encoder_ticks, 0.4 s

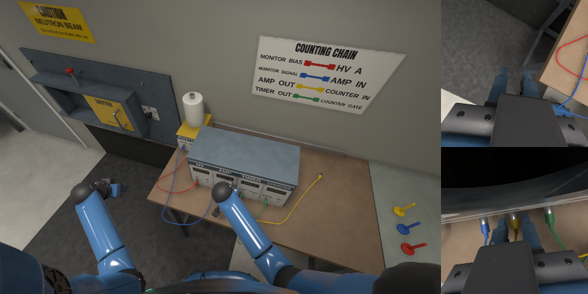R joints -34 3 94 -21 -80 52, 480 -45 60, 43 -13 -89, -29 -96 0, 26. L joints 37 2 101 19 -79 -37, 477 426 105, 51 0 -86, -1 -100 0, 26. Torso joints 806. Base. Head 0 52. Camera 96 -14 876, 62 1 -79, 0 -100 -1
1661,2077,3112,1808,1141,2636,26,2472,2065,3198,2259,1151,1625,26,806,0,0,2048,2047,2641

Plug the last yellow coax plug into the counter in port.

1651,2044,3215,1806,1072,2623,26,2472,2065,3199,2259,1151,1625,26,806,0,0,2048,2048,2641
